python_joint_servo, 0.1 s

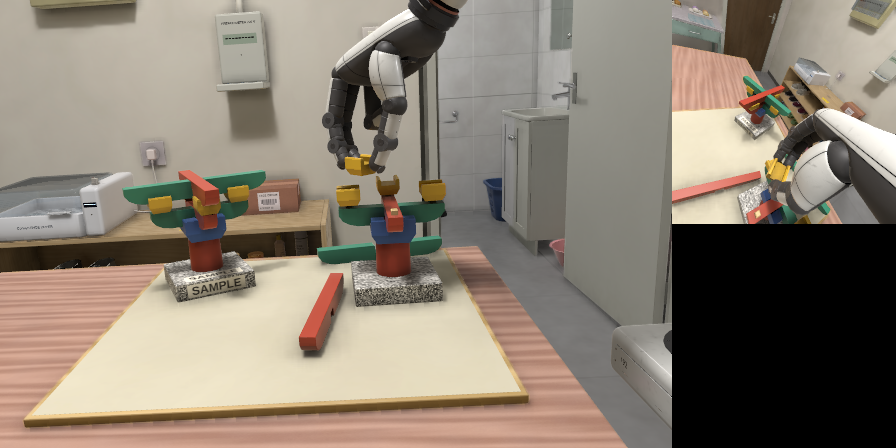R joints -5 -12 103 -48 71 45, 576 -22 211, 14 11 -98, 66 -75 1, 28, tips 21 40 176, 34 90 178, 9 88 178, -14 60 80, -31 59 72. Torso joints 383. Base. Camera 611 768 324, 1 -97 -25, -100 1 -6
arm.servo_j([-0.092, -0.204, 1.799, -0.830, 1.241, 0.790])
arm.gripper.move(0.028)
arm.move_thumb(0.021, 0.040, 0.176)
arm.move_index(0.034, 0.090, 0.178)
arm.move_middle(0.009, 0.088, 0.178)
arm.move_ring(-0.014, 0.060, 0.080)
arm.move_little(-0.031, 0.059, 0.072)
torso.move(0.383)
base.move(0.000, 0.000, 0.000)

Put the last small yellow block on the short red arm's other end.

arm.servo_j([-0.167, -0.177, 1.772, -0.969, 1.405, 0.946])
arm.gripper.move(0.013)
arm.move_thumb(0.022, 0.051, 0.173)
arm.move_index(0.033, 0.084, 0.176)
arm.move_middle(0.009, 0.082, 0.176)
arm.move_ring(-0.015, 0.060, 0.080)
arm.move_little(-0.030, 0.059, 0.072)
